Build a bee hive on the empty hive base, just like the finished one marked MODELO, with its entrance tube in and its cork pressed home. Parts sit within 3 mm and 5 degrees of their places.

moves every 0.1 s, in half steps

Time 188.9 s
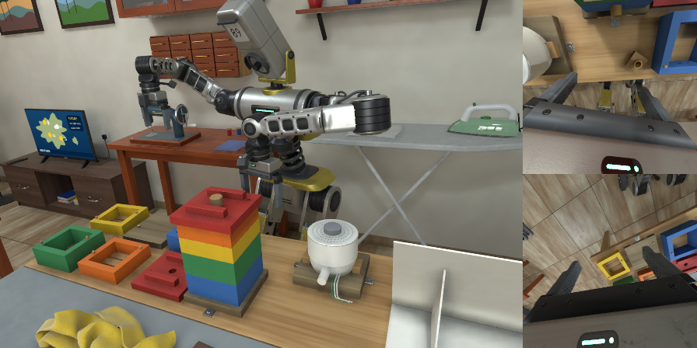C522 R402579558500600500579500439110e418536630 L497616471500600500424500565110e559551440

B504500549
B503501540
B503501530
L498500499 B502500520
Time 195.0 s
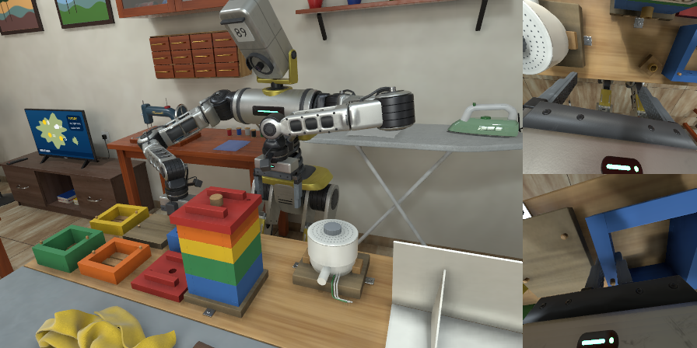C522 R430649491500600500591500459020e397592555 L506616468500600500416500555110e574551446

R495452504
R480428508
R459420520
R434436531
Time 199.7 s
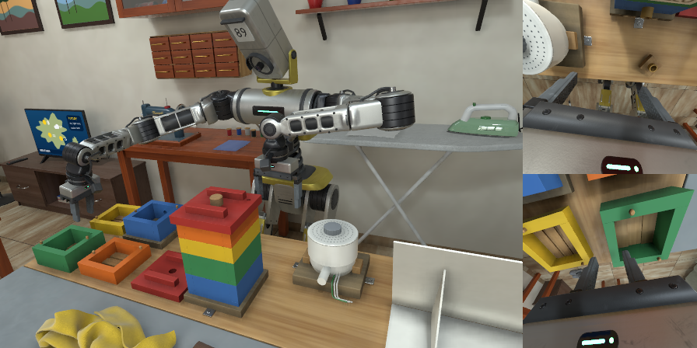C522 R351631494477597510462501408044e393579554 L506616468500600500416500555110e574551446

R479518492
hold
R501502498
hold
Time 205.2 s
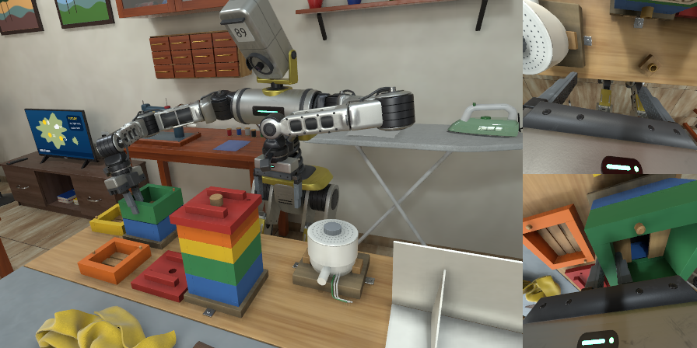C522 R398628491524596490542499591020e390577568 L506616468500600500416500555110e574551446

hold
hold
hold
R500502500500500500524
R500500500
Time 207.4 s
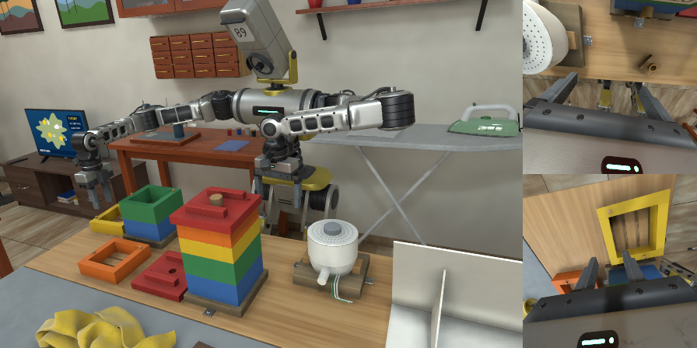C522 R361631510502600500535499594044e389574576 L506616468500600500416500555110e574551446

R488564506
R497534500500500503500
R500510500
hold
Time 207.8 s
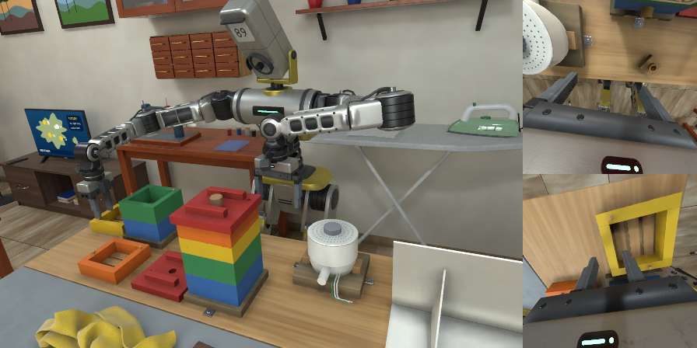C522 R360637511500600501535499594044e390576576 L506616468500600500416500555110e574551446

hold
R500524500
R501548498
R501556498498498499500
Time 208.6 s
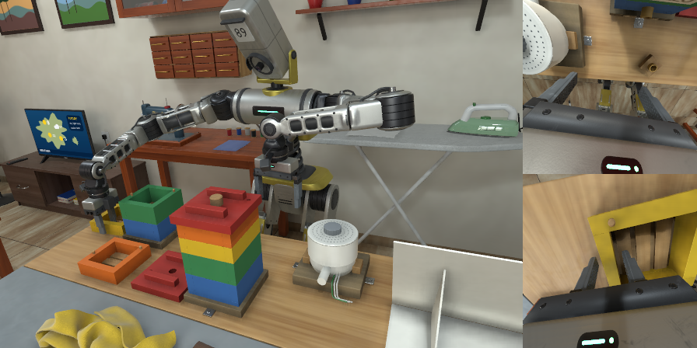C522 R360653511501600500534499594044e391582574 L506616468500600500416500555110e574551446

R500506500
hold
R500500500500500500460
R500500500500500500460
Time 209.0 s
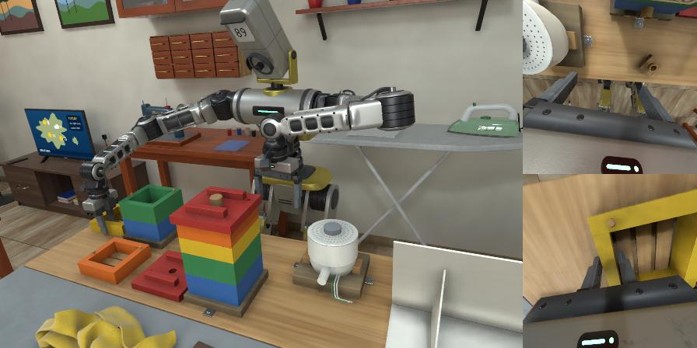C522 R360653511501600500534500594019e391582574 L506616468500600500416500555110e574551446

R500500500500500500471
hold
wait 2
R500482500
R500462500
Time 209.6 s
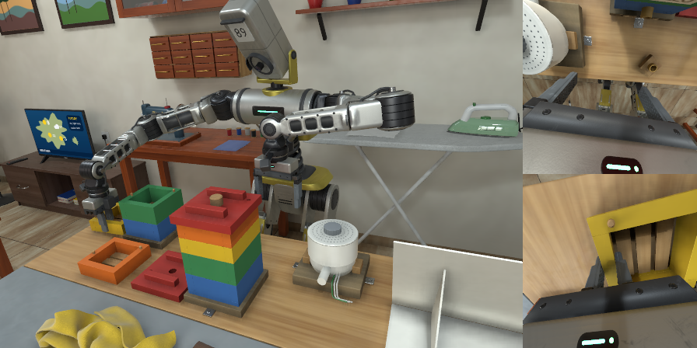C522 R360651511500600500534500594020e391581574 L506616468500600500416500555110e574551446

R500442500
R503430500500494500500
R504420501502466501500
R509416501502436501500
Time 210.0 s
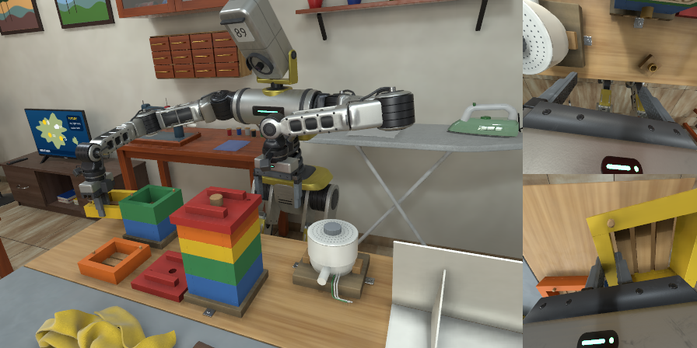C522 R361635511499600500516500599020e390577576 L506616468500600500416500555110e574551446

R513422502501420498500
R519432504501412498500
R527440504501410498500e499478512
R533442506500412500500e498474513
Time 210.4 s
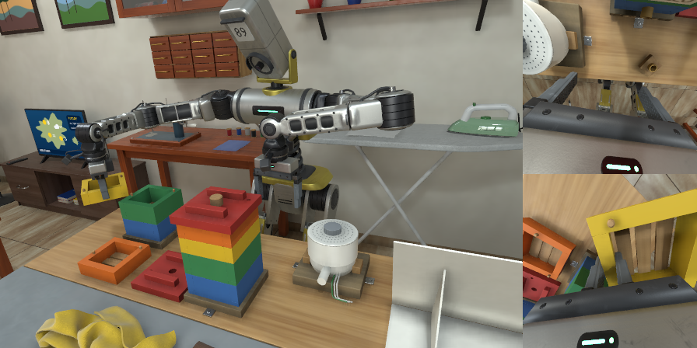C522 R366620511500600500452500588020e389572579 L506616468500600500416500555110e574551446

R541448507502412501500
R547454509503410500500
R551460507501410498500
R555466509501412498500
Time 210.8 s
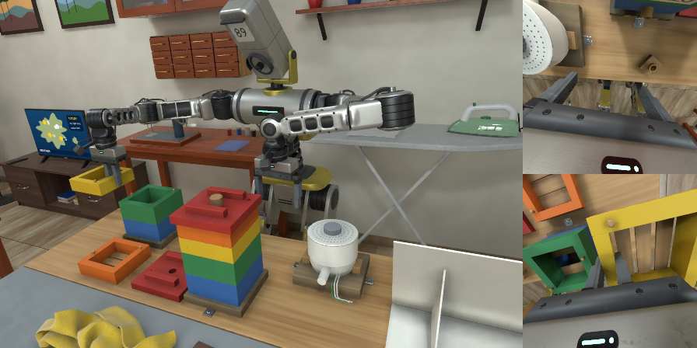C522 R376611513500600500407500537020e389568582 L506616468500600500416500555110e574551446

R561472511500412500500
R564476511500410500500
R564482511502410501500
R564486511503412500500
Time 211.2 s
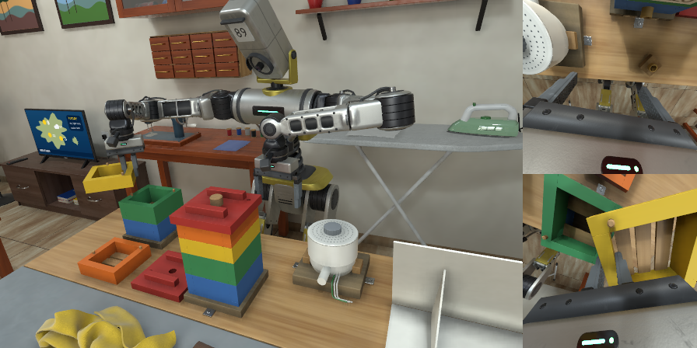C522 R390606515499600501405500469020e390567585 L506616468500600500416500555110e574551446

R564490511501412498500
R566494510500412500500
R568504511500414500500
R565514512500420500500
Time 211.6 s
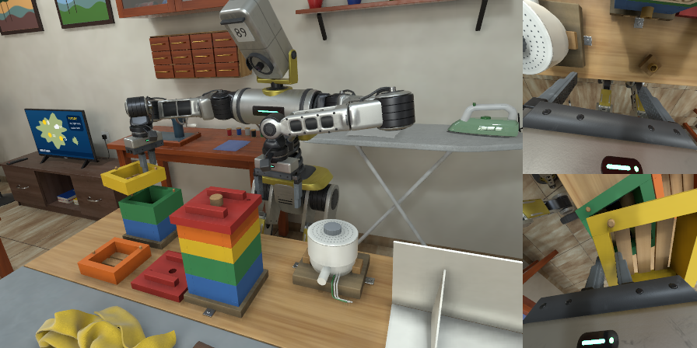C522 R405606517499600501444500417020e390567586 L506616468500600500416500555110e574551446

R549528507500448500500e499500504
R528538505500478500500
R512526501
hold
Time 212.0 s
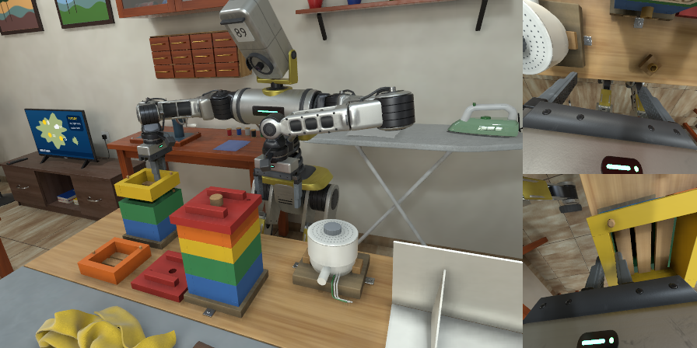C522 R410612518499600501459501409020e390568586 L506616468500600500416500555110e574551446

R500498500498500499500
hold
hold
R499508502
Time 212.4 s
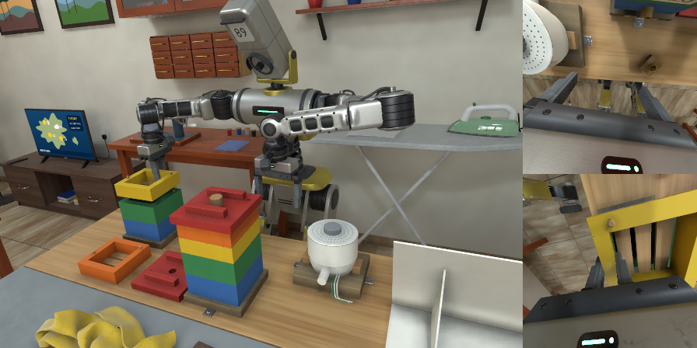C522 R410612518500600501459500409020e390568586 L506616468500600500416500555110e574551446

R499518502499502502500
R499518502
R500516500
R500516500
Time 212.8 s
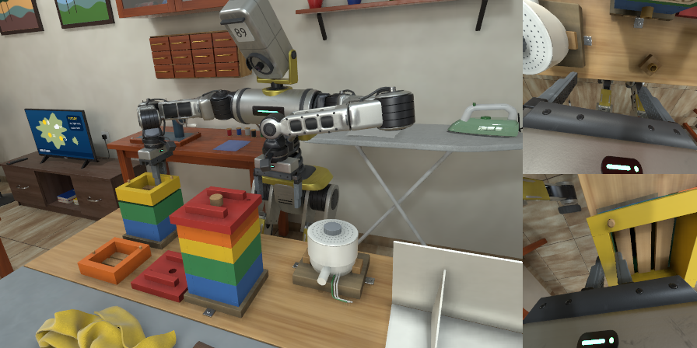C522 R410617519499600500459500409020e390569587 L506616468500600500416500555110e574551446

R500514500
hold
R500504500
hold
hold
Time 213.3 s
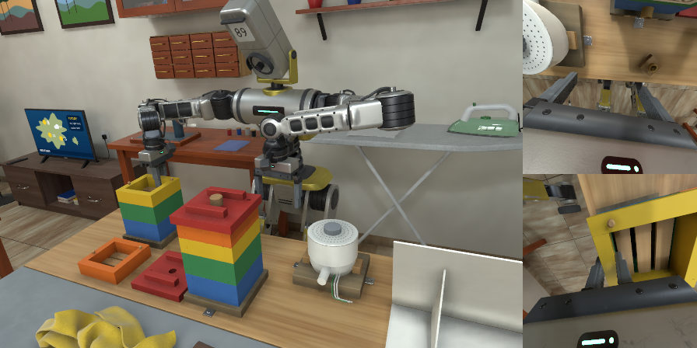C522 R410618519499600500459500409020e390569587 L506616468500600500416500555110e574551446

R500502500500500500524
hold
R500500500
hold
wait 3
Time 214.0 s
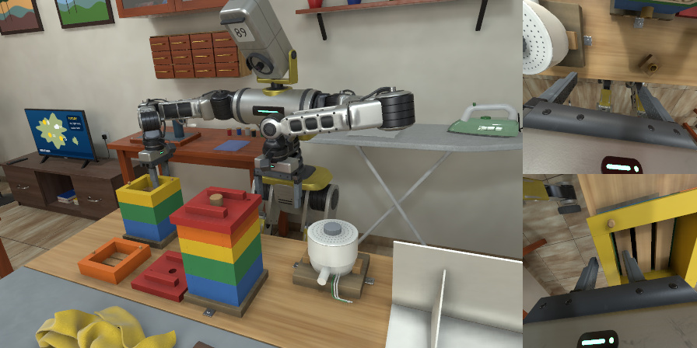C522 R410618519499600500459500409044e390569587 L506616468500600500416500555110e574551446

hold
R500482500
R500462500
R501448498
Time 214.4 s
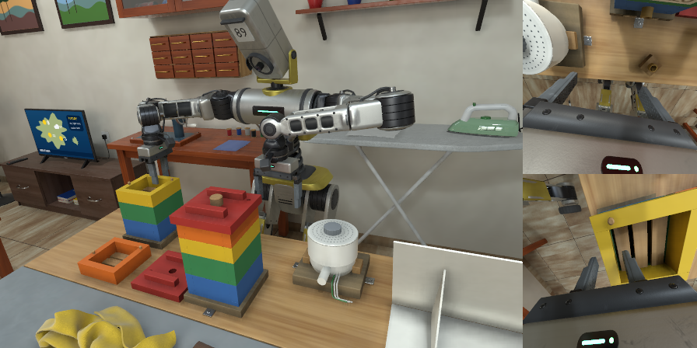C522 R410612519499600500459500409044e390568587 L506616468500600500416500555110e574551446

R499440494500504500500
R496434470500526497500
R493436441496550492500
R488460413493570490500
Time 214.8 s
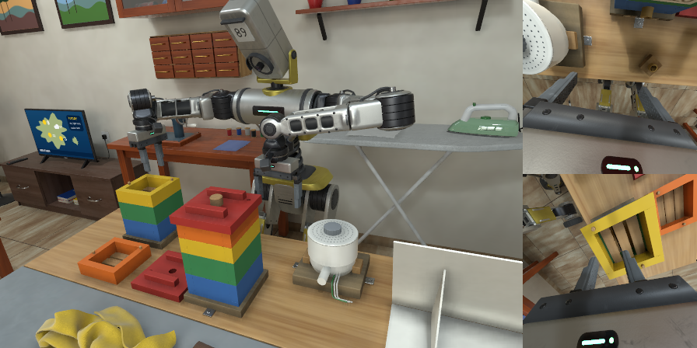C522 R409599509503600497436500423044e389566579 L506616468500600500416500555110e574551446

R484486398490582490500
R482504394489586492500e503496433
R481514391486586495500e507500439
R479518392484588498500
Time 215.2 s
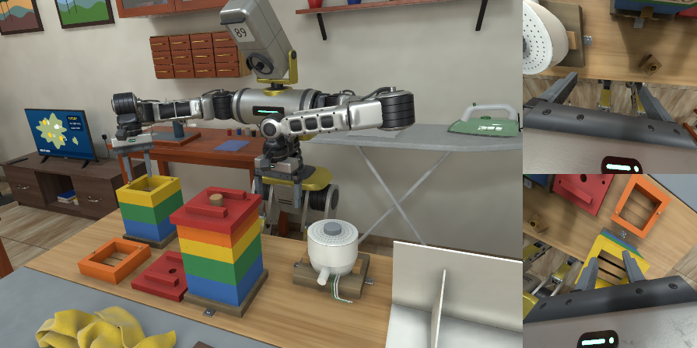C522 R405599486503599486403500478044e390566563 L506616468500600500416500555110e574551446

R479526395484588498500
R478540399484586501500
R478556406485578504500
R482576418489550505500
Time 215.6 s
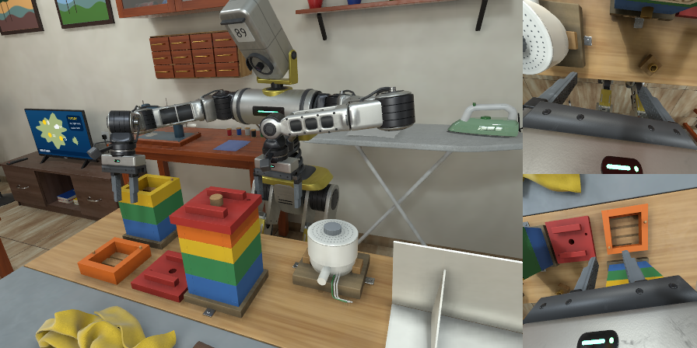C522 R400609465491597478407500537044e393569549 L506616468500600500416500555110e574551446

R485594435493522503500
R490606456
R494606474
R496588488
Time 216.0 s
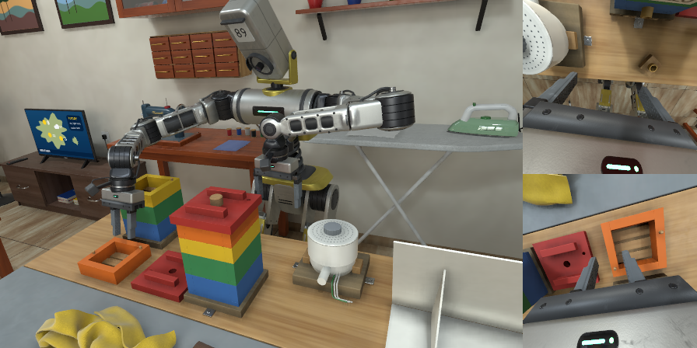C522 R398628457490597477409500542044e398578541 L506616468500600500416500555110e574551446

R498562496
R500532500
R500512500
hold
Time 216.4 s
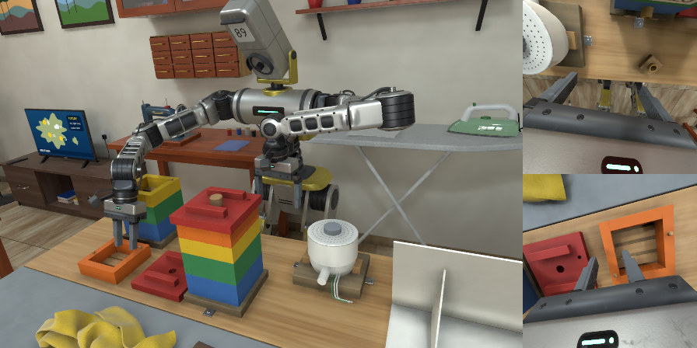C522 R398637456489597477409500542044e399581541 L506616468500600500416500555110e574551446

hold
R500522500
R499544502
R499556502
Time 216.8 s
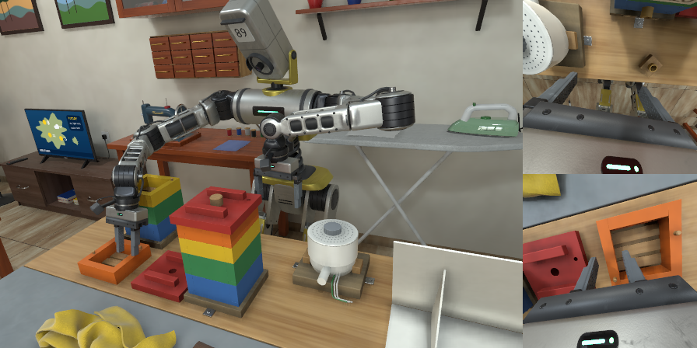C522 R398643456489597477409500542044e399583541 L506616468500600500416500555110e574551446

R500554500
R500546500
R500536500
R500520500
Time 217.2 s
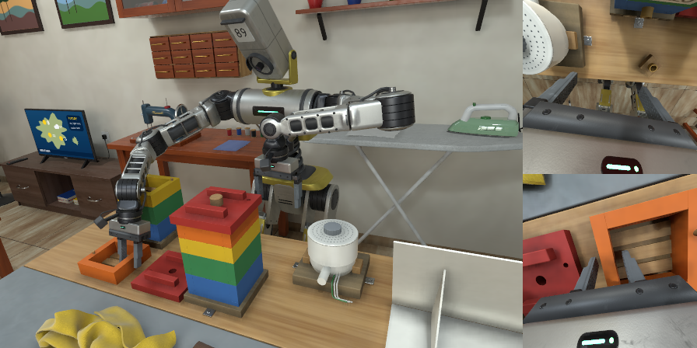C522 R398652456489597477409500542044e401588540 L506616468500600500416500555110e574551446

hold
R500500500
R498500499500500500460
R498500499500500500460
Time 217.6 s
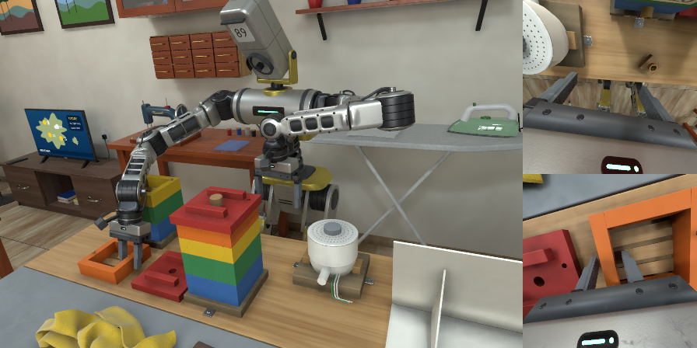C522 R398653456489597477409500542026e401588540 L506616468500600500416500555110e574551446

R500498500500500500460
R500500500500500500481
R500498500
hold
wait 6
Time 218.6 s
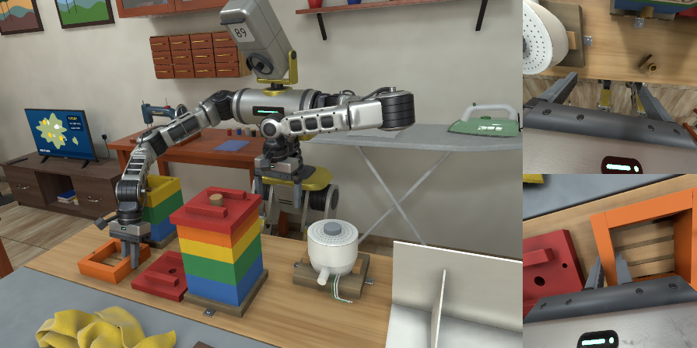C522 R398653456489597476409500542020e401588540 L506616468500600500416500555110e574551446

R500476500
R500450500
R500420500
R503398500
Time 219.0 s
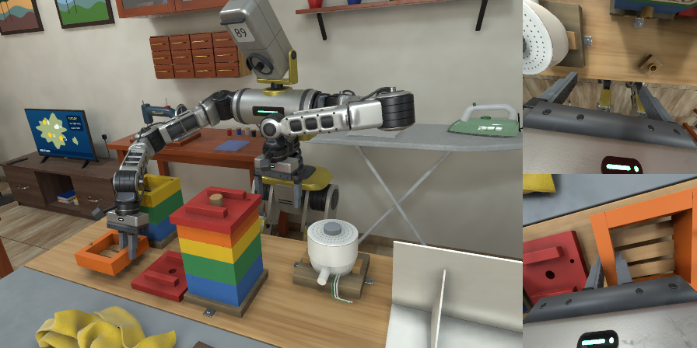C522 R398643456489597476409500542020e399584541 L506616468500600500416500555110e574551446

R501384498
R500382500
R502380501
R503380502
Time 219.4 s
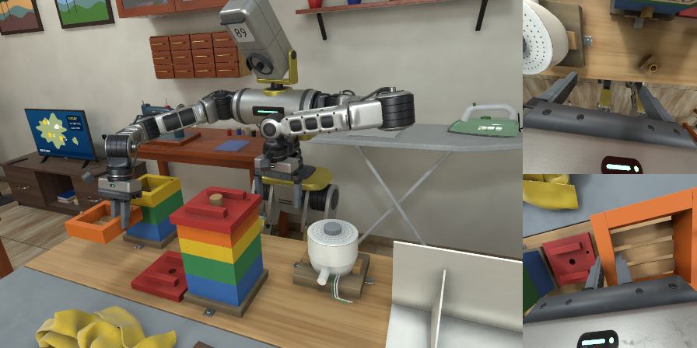C522 R398617456489597476409500542020e397573540 L506616468500600500416500555110e574551446

R510384514
R516392533
R527420563
R538454588e472484564
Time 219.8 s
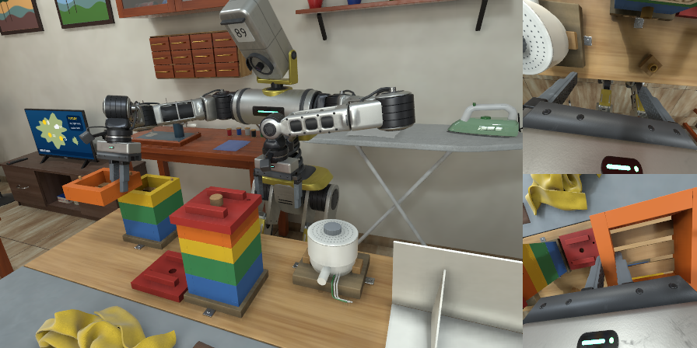C522 R402595463489597476409500542020e395564544 L506616468500600500416500555110e574551446

R545492603e471498575
R548520605e474508582
R546536604
R542538596
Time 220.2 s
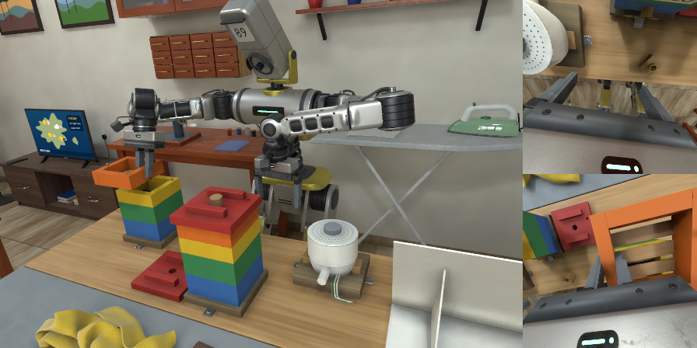C522 R412596486489596476409500542020e390565562 L506616468500600500416500555110e574551446

R534530576
R525522552
R513512526
hold
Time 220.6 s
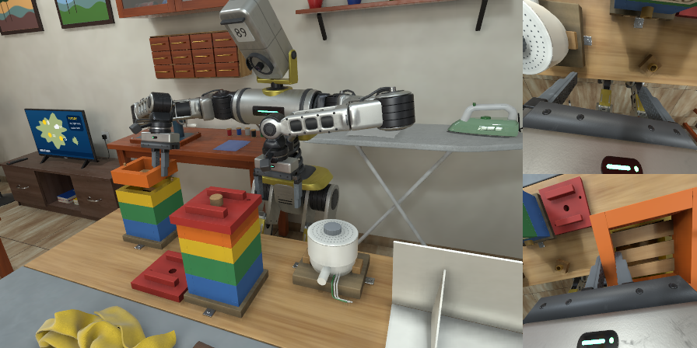C522 R418601498489597476409500542020e389567571 L506616468500600500416500555110e574551446

hold
R500500500
hold
hold
R500500500
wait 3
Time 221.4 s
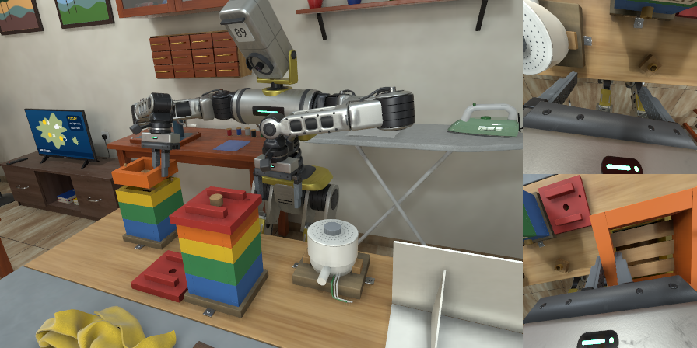C522 R418602498490597476409500542020e389567571 L506616468500600500416500555110e574551446

R499510502502500501500
R499518502
R499520502
R499516502
